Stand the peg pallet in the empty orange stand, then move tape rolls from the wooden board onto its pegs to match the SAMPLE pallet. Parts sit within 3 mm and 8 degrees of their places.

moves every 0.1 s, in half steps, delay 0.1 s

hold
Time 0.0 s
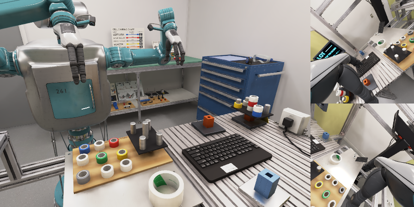C523 R443528377500600500543500410096t515488623i521606624m504606625e364498382 L519532462500600500457500590096t515512623i524395624m506394625e508535534

hold
Li501500500
Li502500500m501500500
Lm502500500
Li502500500
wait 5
L500502500
L502504499500502500500
L502508499501504502500
Re500500500 L503512498500506503500e502512496
L502516496500506503500e501516494
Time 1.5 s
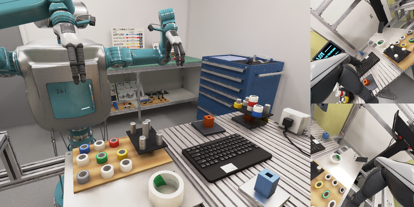C523 R443528377500600500543500410096t515488623i521606624m504606625e364498382 L519533462499600501459499591096t515512623i524395624m506394625e508536534

L502518493500508503500e501516494
L501520492501510504500e501516494
L503522490499512506500e503520490
L500526487498514504500e503522488
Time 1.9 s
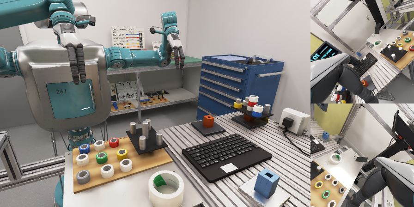C523 R443528377500600500543500410096t515488623i521606624m504606625e364498382 L519537460497600501464498593096t515512623i524395624m506394625e509539533

L499528483498516504500e503526490
L497528480498516504500e503524488
L494530476499518506500e505522484
L491530472498522504500e507524477
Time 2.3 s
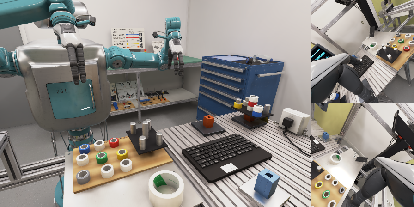C523 R443528377500600500543500410096t515488623i521606624m504606625e364498382 L519543456493600500476498597096t515512623i524395624m506394625e510545530

L488530469498524504500e508526474
L485528464497524502500e508526471
L482526461497526502500e510522467
L481524459497526500500e510518464
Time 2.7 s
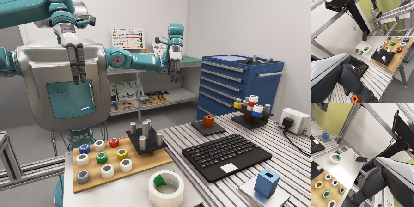C523 R443528377500600500543500410096t515488623i521606624m504606625e364498382 L516550449491600500494499600096t515512623i524395624m506394625e511550524

L480522458497526500500e510516464
L474518457497528500500e510514461
L472516458496528498500e509512460
L474514460498526497500e509506463
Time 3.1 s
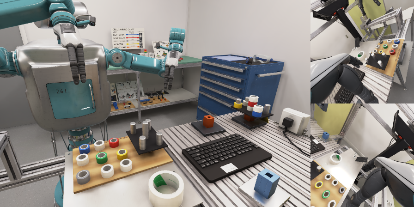C523 R443528377500600500543500410096t515488623i521606624m504606625e364498382 L512553441491600500512501599096t515512623i524395624m506394625e513552518

L475512461498524497500e509502465
L476508463498524497500e509500465
L477506467498522494500e507500467
L478506472498520494500e506496472
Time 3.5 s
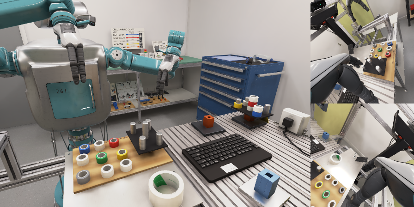C523 R443528377500600500543500410096t515488623i521606624m504606625e364498382 L506556433494600500531501595096t515512623i524395624m506394625e515553510

L479504476499518496500e506496478
L484504479499514496500e504496479
L486502483499512496500e504496482
L490502487499508498500e503496488
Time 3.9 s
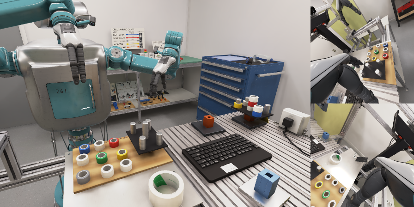C523 R443528377500600500543500410096t515488623i521606624m504606625e364498382 L502557427499600500544500590096t515512623i524395624m506394625e517551503

L494500492499506498500e502498493
L496500495e500498497
hold
hold
